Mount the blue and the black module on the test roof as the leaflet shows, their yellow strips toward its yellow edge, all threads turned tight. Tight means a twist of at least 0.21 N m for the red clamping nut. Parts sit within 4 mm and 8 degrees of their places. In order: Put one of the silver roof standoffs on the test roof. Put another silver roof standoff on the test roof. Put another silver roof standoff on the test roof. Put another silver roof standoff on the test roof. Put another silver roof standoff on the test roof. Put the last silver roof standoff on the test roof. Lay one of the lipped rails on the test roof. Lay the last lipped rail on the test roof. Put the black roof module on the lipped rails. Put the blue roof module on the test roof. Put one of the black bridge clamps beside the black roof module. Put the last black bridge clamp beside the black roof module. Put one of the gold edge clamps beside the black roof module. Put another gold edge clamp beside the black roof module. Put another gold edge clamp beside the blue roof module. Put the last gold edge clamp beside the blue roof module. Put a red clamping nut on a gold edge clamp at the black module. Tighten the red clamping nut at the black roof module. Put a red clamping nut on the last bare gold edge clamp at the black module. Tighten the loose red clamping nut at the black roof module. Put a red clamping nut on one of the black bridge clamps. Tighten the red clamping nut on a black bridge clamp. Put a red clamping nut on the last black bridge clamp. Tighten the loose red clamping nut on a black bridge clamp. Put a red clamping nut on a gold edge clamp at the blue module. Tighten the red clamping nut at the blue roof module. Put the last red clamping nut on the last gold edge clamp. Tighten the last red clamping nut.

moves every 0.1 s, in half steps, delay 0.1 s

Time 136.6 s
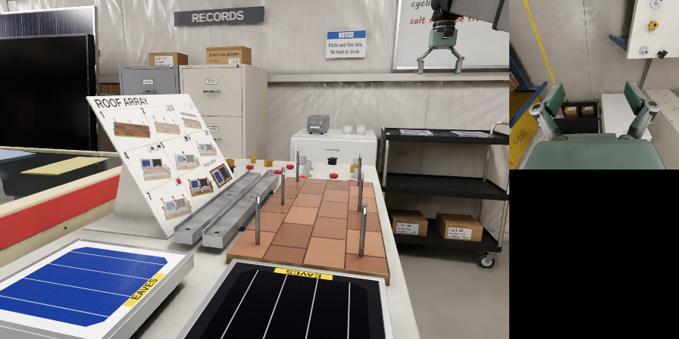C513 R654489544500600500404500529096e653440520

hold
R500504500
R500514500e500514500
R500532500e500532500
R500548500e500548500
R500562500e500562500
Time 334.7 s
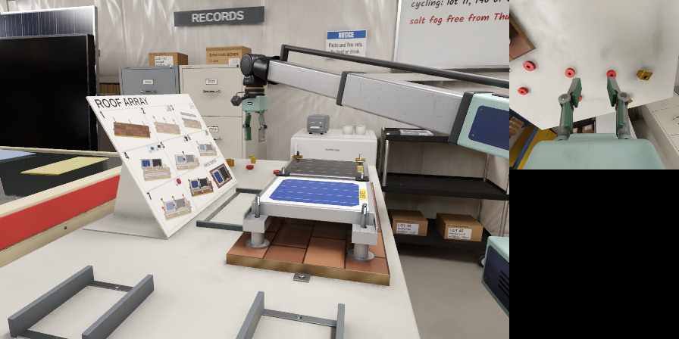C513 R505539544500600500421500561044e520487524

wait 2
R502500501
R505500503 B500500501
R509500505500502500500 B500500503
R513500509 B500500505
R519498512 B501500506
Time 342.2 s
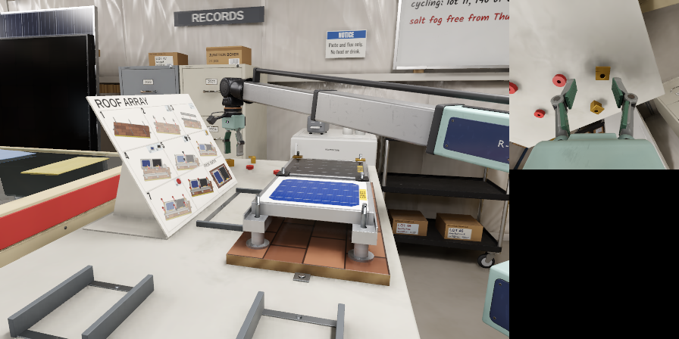C513 R487556571500600500435500576060e501502551

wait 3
R500506500
R499514502
R496528503
R496536503500502500500
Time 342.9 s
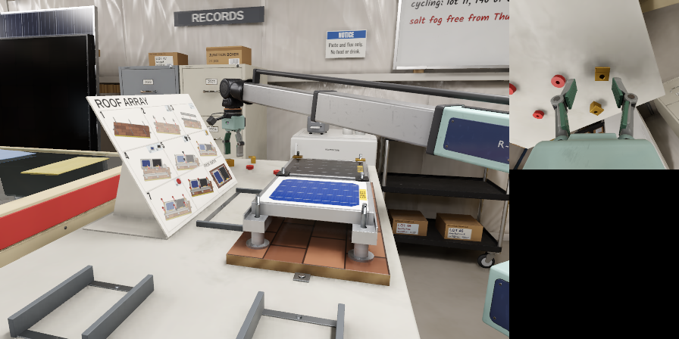C513 R487558572500600500435500576060e501503552

R496534503
R499528502
R499516502
hold
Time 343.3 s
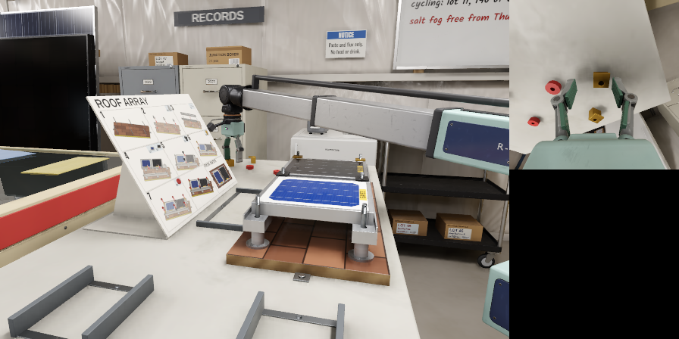C513 R486563572500600500436500577060e501508552

hold
R500500500500500500460
R500500500500500500460
R500500500500500500460
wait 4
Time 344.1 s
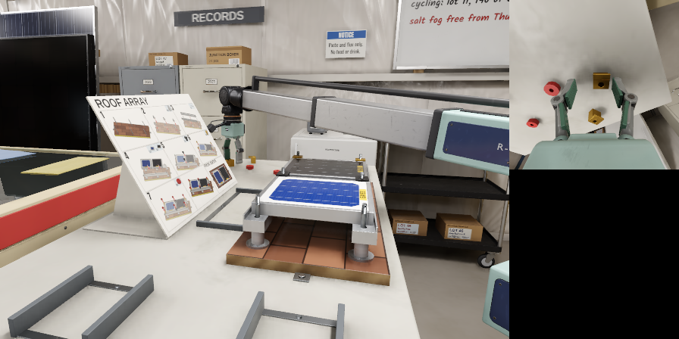C513 R486564572500600500436500577057e501509552

R500500500500500500467
hold
hold
hold
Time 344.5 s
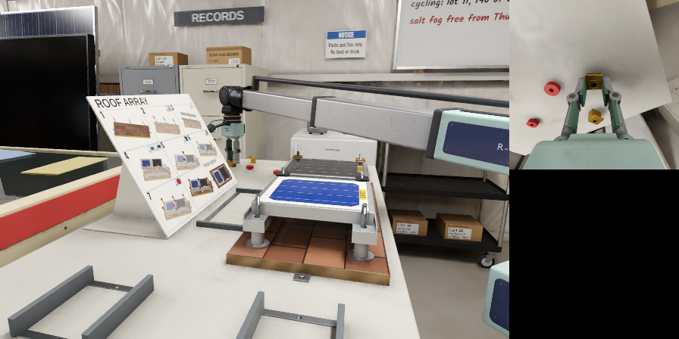C513 R486563572500600500436500577025e501509552

hold
R502480496
R505458491500498500500
R509432478500494500500
R512422463500486500500
R511432438500470500500
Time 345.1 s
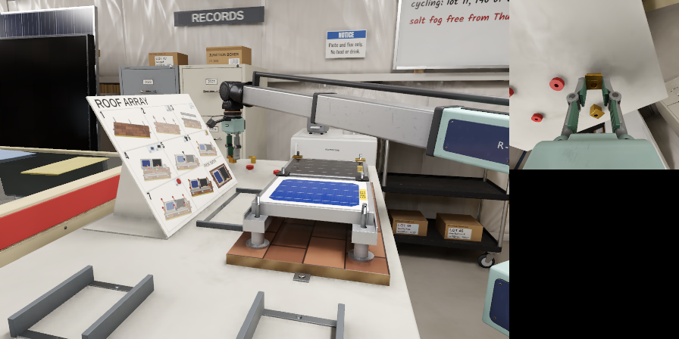C513 R487558571500600500435500576025e502504551

R511452413500454500500
R508470394500440500500
R507478382500432500500
R508480376500428500500
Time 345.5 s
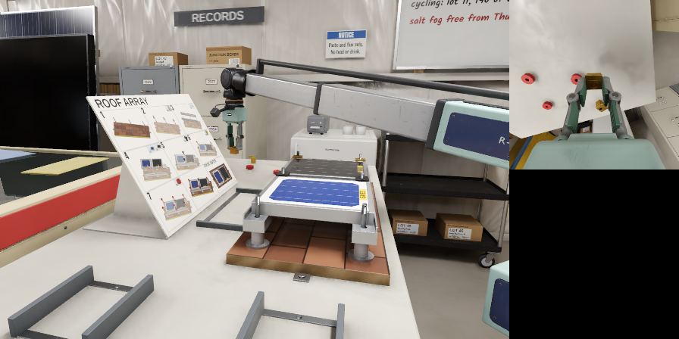C513 R489549558500600500420500560025e504496539

R509482374500426500500
R507482373500426500500
R507480373498426499500
R508480376498426499500
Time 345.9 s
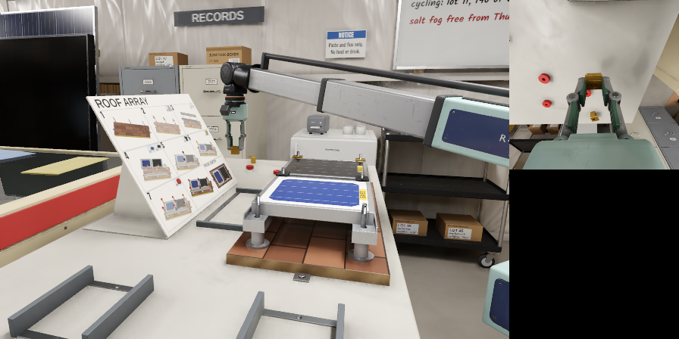C513 R490546538500600501402500522025e506493519

R508480376498426499500
R508480376500426500500
R509480374500426500500
R509480374500426500500
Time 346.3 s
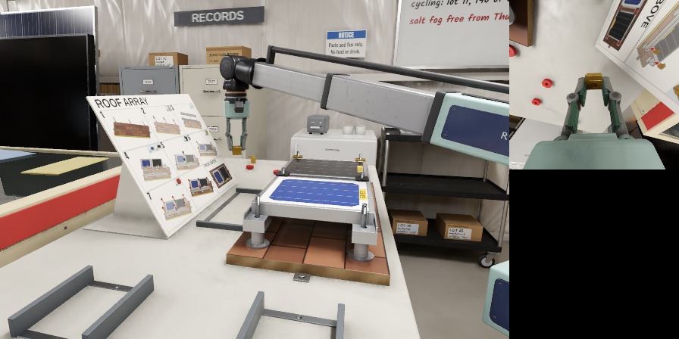C513 R491542517500600500402500479025e508490499

R509480374498426499500
R509482374498426499500
R508482376498426499500
R508482376500426500500
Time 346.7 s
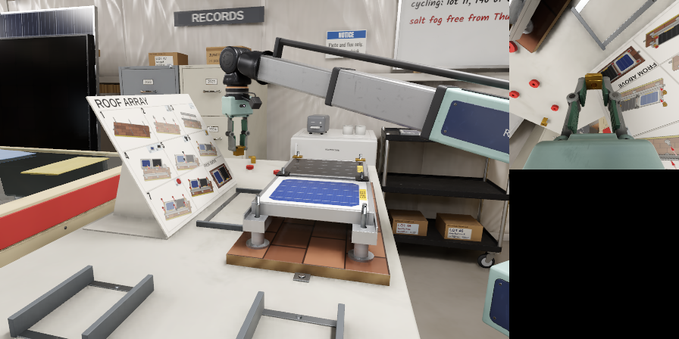C513 R492539496500600500420500441025e510488479

R509480374500426500500
R509482374500426500500
R509486374498426499500
R509488374498426499500
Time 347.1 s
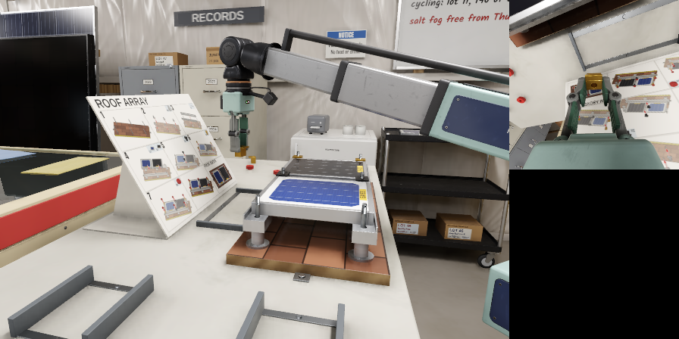C513 R494536475500600501451501413025e513485460

R509492374498426499500
R510494372498428499500
R510498372499428502500
R510500372499426502500
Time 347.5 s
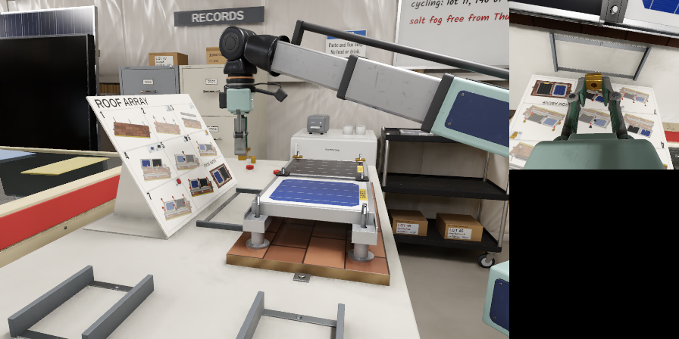C513 R495534454500600500492500400025e515484441

R510500372499426502500
R510500372498426499500
R511500373498426499500
R511502373498426499500
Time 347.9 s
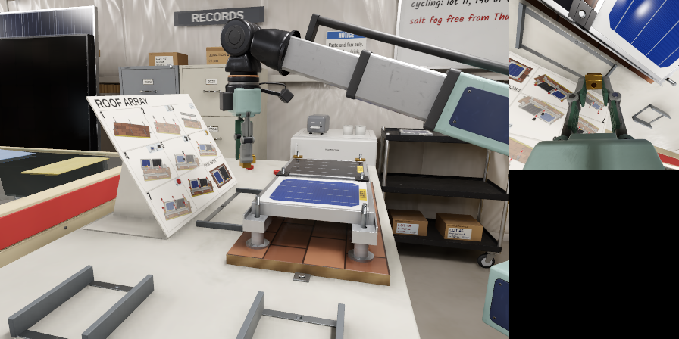C513 R497534433500600500534500406025e518485422

R511502373500426500500
R510502372500426500500
R510502372500428500500
R509500374498428499500
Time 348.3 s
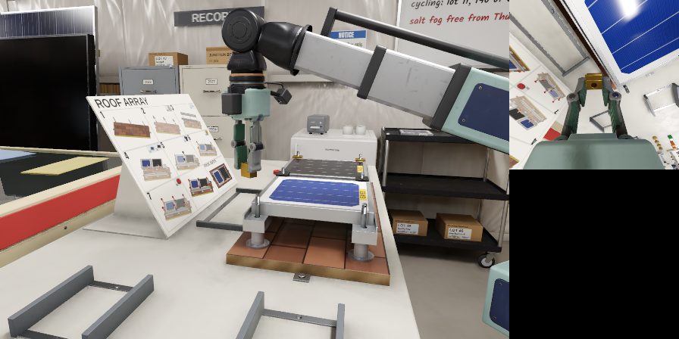C513 R498534411500600501570500429025e521486403

R509500381498432499500
R508500405498446499500
R507502434498462499500
R504502462497478501500
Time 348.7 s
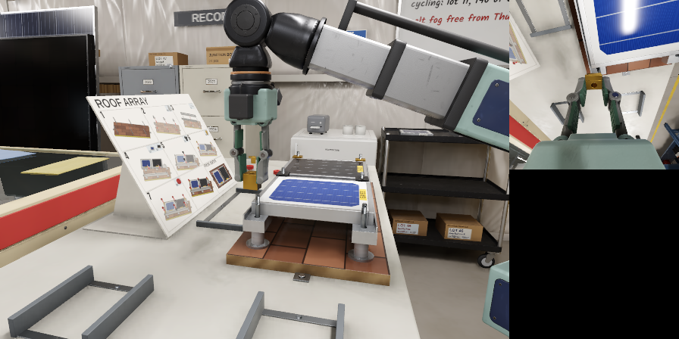C513 R500535392500600501592500461025e523486387

R501500480499488502500
R500500491
R499500497500498500500
hold
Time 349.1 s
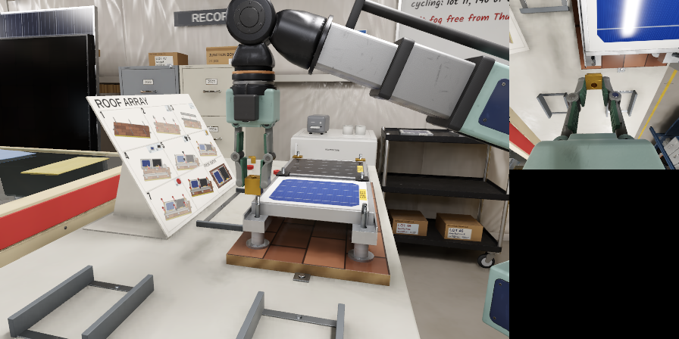C513 R500535387500600500595500470025e524486383

R500500500
hold
hold
R503500511
R507502522
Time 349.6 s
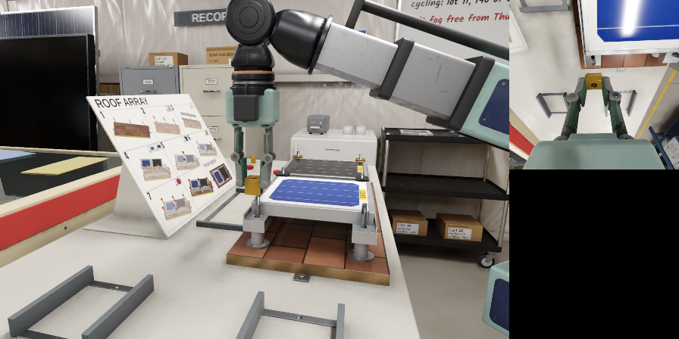C513 R500535387500600500596500470025e523486383

R509502530
R509502530
R506504519
R503508511
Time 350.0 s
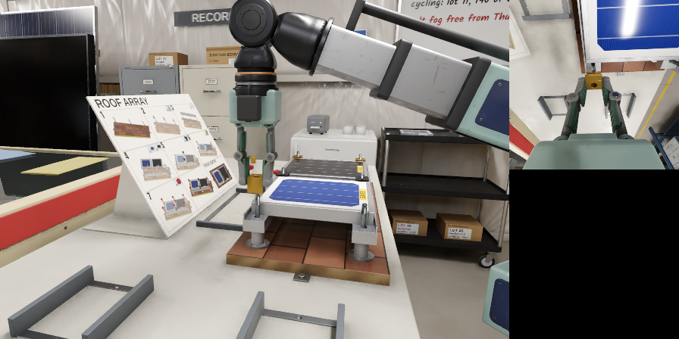C513 R501535391500600500595500470025e525486386

R500510504
R499510502
R500508500
R500508500
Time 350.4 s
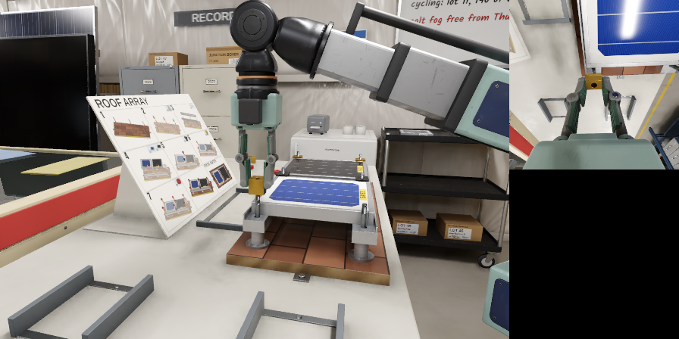C513 R502536392500600500596500470025e525488387

R500510500496500498500
R499512502493500496500
R497512505489500495500
R497512505489500495500
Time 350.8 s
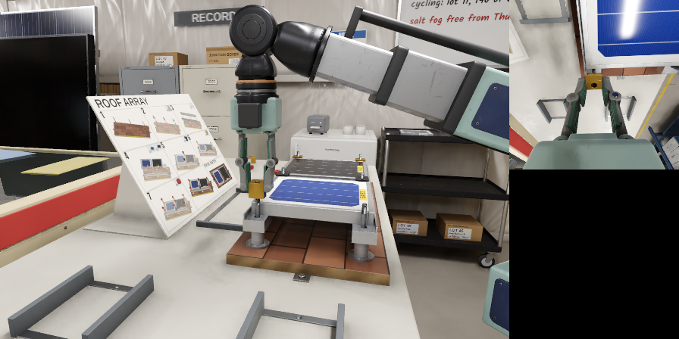C513 R502538392501600498595499470025e524489388

R498512504
R498512504
R499512502
R499510502
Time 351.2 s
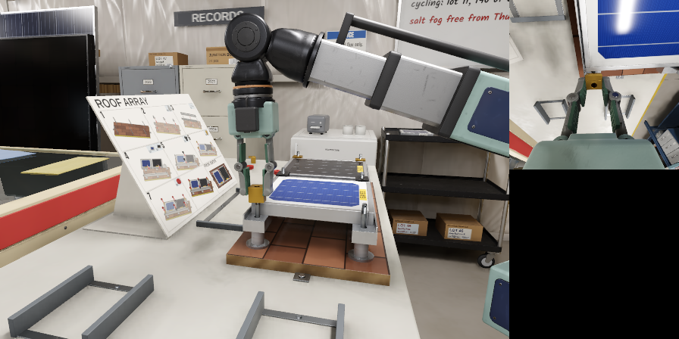C513 R502540393504600493595495471025e523491391

R500510500504500502500
R501508498507500504500
hold
hold
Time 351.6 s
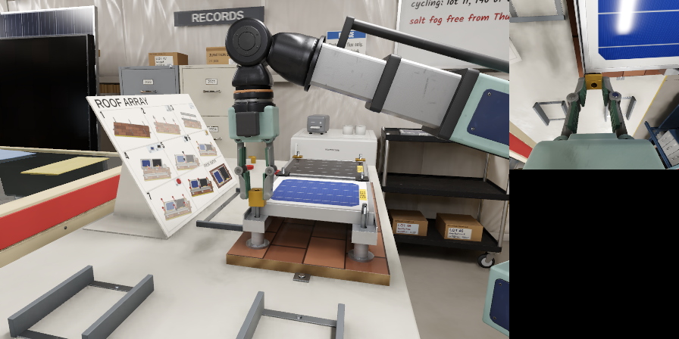C513 R502542392503600495595496471025e523492390

hold
hold
R500502500504500502500
R501506498505500503500
R501514498505500503500
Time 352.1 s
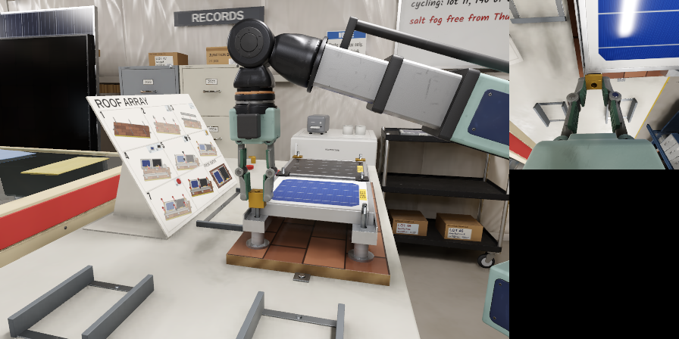C513 R502542392502600497595497470025e524492389

R502520496505500503500
R501522498
R501520498502500501519
hold
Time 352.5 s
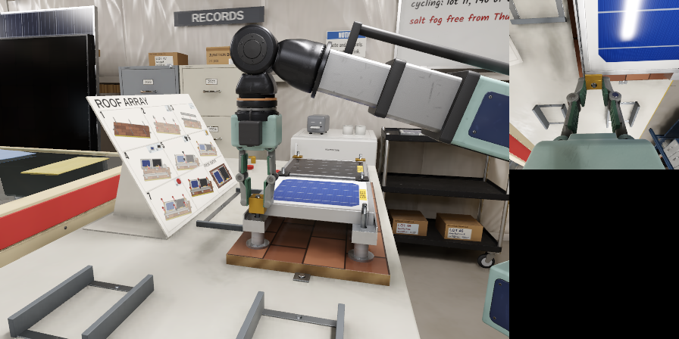C513 R502545392500600500596500470025e525495387

R500506500
hold
hold
hold
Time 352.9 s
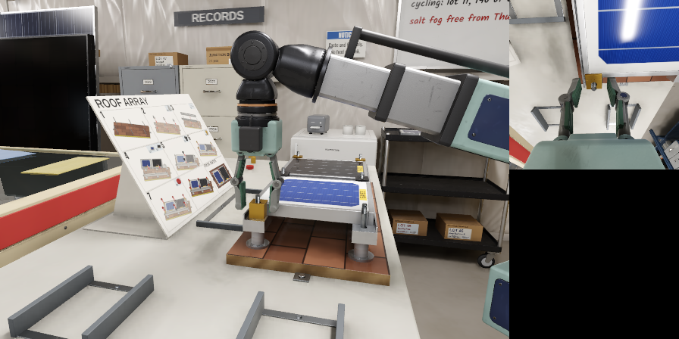C513 R502546392500600500596500470044e525496387

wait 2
R500480500
R500460504
R500446527500504500500
R501448555500510500500
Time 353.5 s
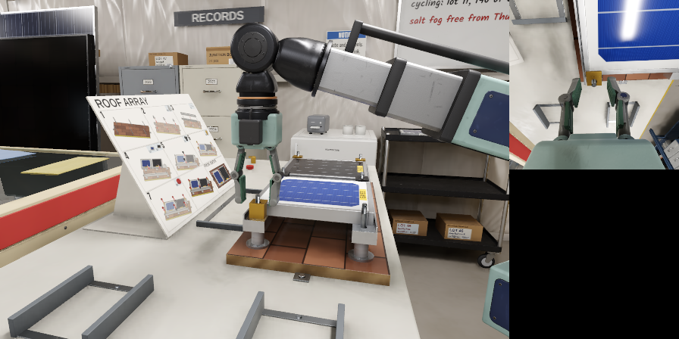C513 R502543392500600500595500470044e525494387

R502462589500518500500
R504480615500522500500
R502494632500526500500
R503500639500526500500
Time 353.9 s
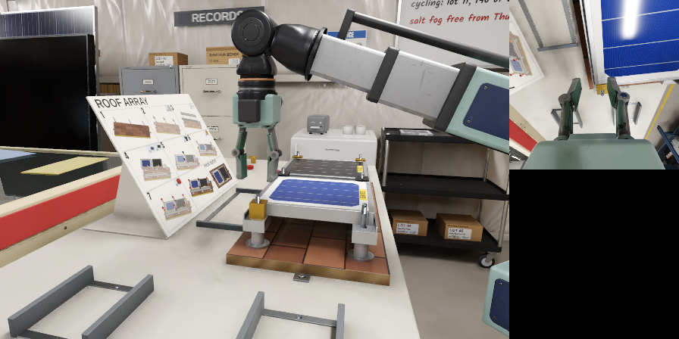C513 R502537407500600500592500461044e525488397

R504500641500528500500
R504500641503528499500
R504500641503528499500
R504500641503526499500
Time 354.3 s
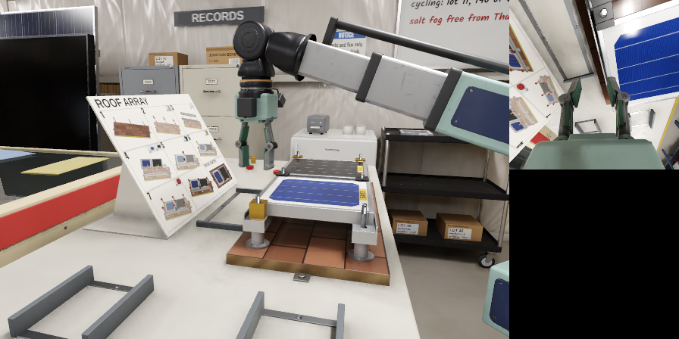C513 R503537430500600499585500447044e524487417

R504500641500526500500
R504500641500526500500
R504500641500528500500
R504500641502528501500
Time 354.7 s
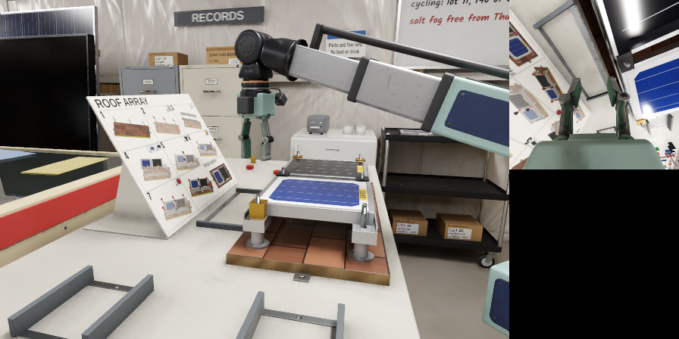C513 R503537454500600499576499435044e523487438

R504500641503528499500
R504500641503528499500
R504500641501526498500
R504500641500526500500
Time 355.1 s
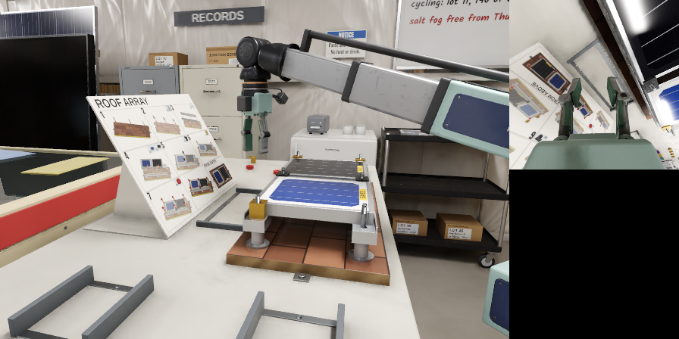C513 R504537477500600500564500423044e522486459

R504500641500526500500
R504500641502528501500
R504500641502528501500
R504500641502528501500
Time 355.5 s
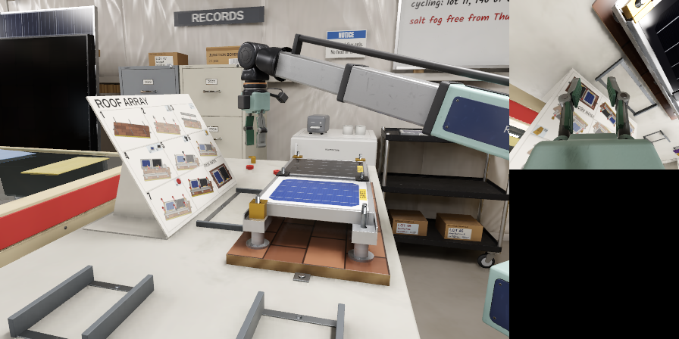C513 R504537501500600499552500414044e521486481

R502500640500528500500
R504500641501526498500
R504500641501526498500
R504500641502526501500
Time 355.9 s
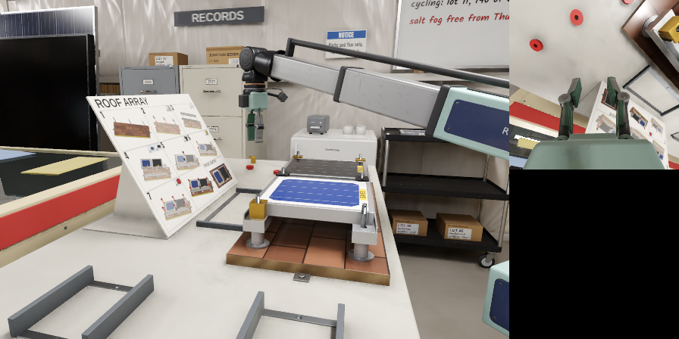C513 R505537524500600499538499407044e521486503

R504504641502528501500
R502512640502528501507
R503522639500528500500
R503534634500526500500
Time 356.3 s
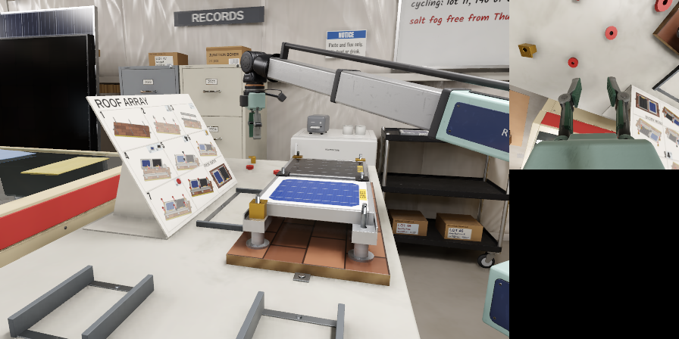C513 R505538547500600500522500403044e520486525

R505548631500524500500
R503562625500524500500
R504572619501522498500
R502572609503520499500
